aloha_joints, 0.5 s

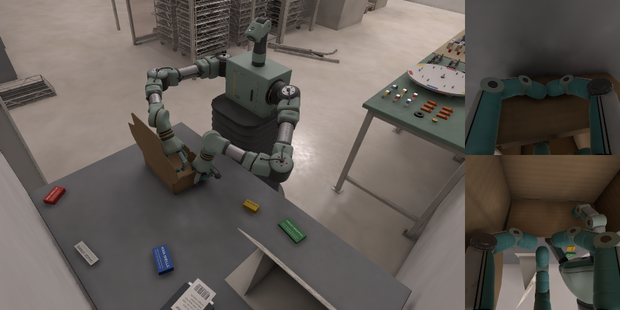R joints 93 13 -96 77 -86 66 67, 553 93 99, -2 54 -84, -88 39 28, 15, tips 0 -16 133, 19 11 133, -8 5 133. L joints 72 38 -76 113 -140 100 71, 495 119 24, 18 -20 -96, 86 51 5, 8, tips 0 13 131, 7 0 126, -13 -10 132. Torso joints 286. Base. Camera 1033 838 976, -54 -51 -67, -72 69 5
[1.252, 0.667, -1.320, 1.964, -2.438, 1.750, 1.242, 0.06, 0.000, 0.013, 0.131, 0.007, 0.000, 0.126, -0.013, -0.010, 0.132, 1.615, 0.229, -1.683, 1.343, -1.505, 1.155, 1.176, 0.11, 0.000, -0.016, 0.133, 0.019, 0.011, 0.133, -0.008, 0.005, 0.133, 0.286, 0.000, 0.000, 0.000]

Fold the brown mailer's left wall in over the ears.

[1.250, 0.667, -1.320, 1.965, -2.437, 1.748, 1.242, 0.00, 0.000, 0.009, 0.128, 0.003, -0.002, 0.126, -0.003, -0.001, 0.125, 1.546, 0.174, -1.612, 1.258, -1.468, 1.083, 1.135, 0.03, 0.000, -0.010, 0.133, 0.009, 0.005, 0.133, -0.008, 0.004, 0.133, 0.286, 0.000, 0.000, 0.000]
